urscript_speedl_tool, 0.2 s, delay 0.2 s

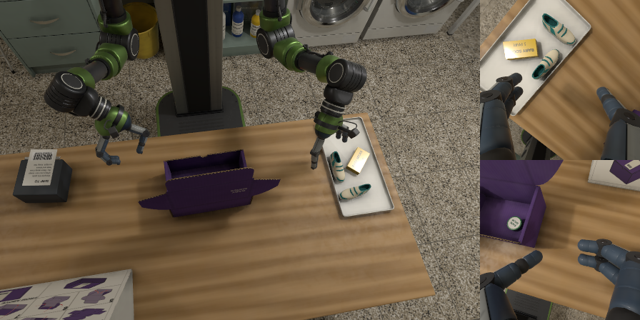R -260 876 404, 26 81 -53, -89 -2 -46, 48, tips 0 -33 129, 12 32 130, -12 32 131. L 310 885 448, 24 94 -24, -70 0 -71, 116, tips 0 67 145, 12 -65 147, -12 -66 147. Base. Camera 1010, 5 91 42, 100 -6 0

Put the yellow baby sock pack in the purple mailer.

speedl(in_tool([0.001, -0.001, 0.000, 0.00, 0.00, 0.00]), a=5) # right
rq_move(158) # right
set_thumb([0.000, 0.000, 0.000]) # right
set_index([0.000, 0.000, 0.000]) # right
set_middle([0.000, 0.000, 0.000]) # right
speedl(in_tool([0.143, -0.181, 0.064, 0.14, 0.01, -0.37]), a=5) # left
rq_move(19) # left
set_thumb([0.000, 0.000, 0.000]) # left
set_index([0.000, 0.000, 0.000]) # left
set_middle([0.000, 0.000, 0.000]) # left
set_base([0.000, 0.000, 0.00])
